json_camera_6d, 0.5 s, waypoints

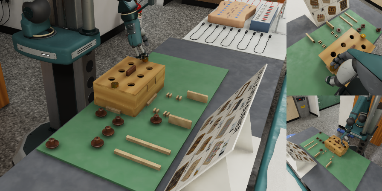R 9 -183 1255, 39 41 82, -14 91 -39, 37, tips 15 21 124, 24 73 126, 6 74 126. Base. Camera 664, 3 -85 -53
{"arm": {"position": [0.009, -0.183, 1.255], "rotation": [0.908, -0.036, -0.418, -0.144, 0.910, -0.390], "gripper": 0.037, "thumb": [0.015, 0.021, 0.124], "index": [0.024, 0.073, 0.126], "middle": [0.006, 0.074, 0.126]}, "base": [0.000, 0.000, 0.000]}

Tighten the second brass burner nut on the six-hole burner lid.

{"arm": {"position": [0.003, -0.173, 1.256], "rotation": [0.749, -0.515, 0.416, 0.662, 0.564, -0.493], "gripper": 0.036, "thumb": [0.015, 0.022, 0.124], "index": [0.024, 0.073, 0.125], "middle": [0.007, 0.072, 0.125]}, "base": [0.000, 0.000, 0.000]}
